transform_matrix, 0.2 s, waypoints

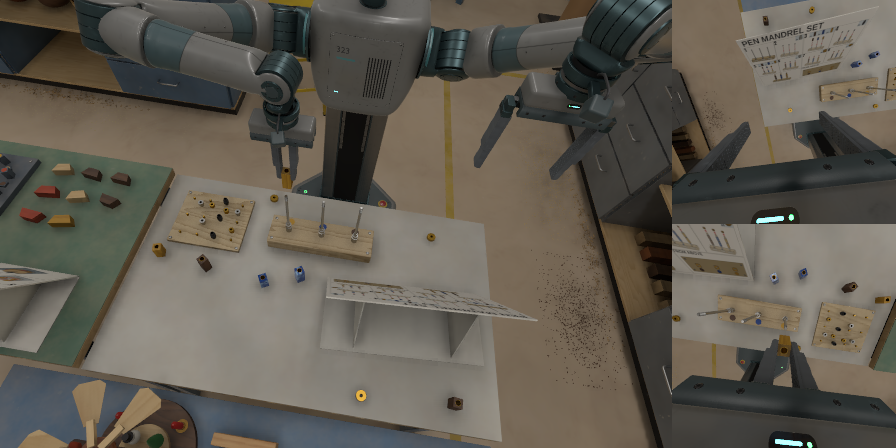R 469 -136 1090, 0 0 -100, 1 -100 0, 21. L 524 308 1287, 0 0 -100, 0 -100 0, 128. Base. Camera 996 14 1756, -52 -2 -85, -15 99 7
right matrix: 1.000 0.010 -0.002 0.469 0.010 -1.000 0.003 -0.136 -0.002 -0.003 -1.000 1.090; gripper: 0.021
left matrix: 1.000 0.000 -0.002 0.524 0.000 -1.000 0.001 0.308 -0.002 -0.001 -1.000 1.287; gripper: 0.128
base: 0.000 0.000 0.000

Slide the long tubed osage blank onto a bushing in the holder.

right matrix: 1.000 0.010 -0.002 0.485 0.010 -1.000 0.003 -0.136 -0.002 -0.003 -1.000 1.088; gripper: 0.000
left matrix: 1.000 0.000 -0.001 0.524 0.000 -1.000 0.000 0.308 -0.001 0.000 -1.000 1.287
